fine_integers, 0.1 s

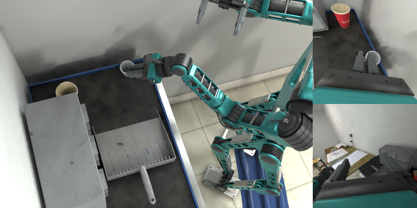R 395 125 475, -15 98 -9, 99 15 -6, 94. L 603 194 85, 75 22 -63, 28 -96 0, 13. Camera 359 765 1373, 8 -36 -93, -89 -45 10
39509,12530,47546,-11906,-13061,-10111,9400,60324,19373,8541,-27002,-3852,-12900,1343

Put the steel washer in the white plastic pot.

39520,12524,47538,-11905,-13059,-10109,9400,61742,17960,8021,-27006,-3850,-12904,1068
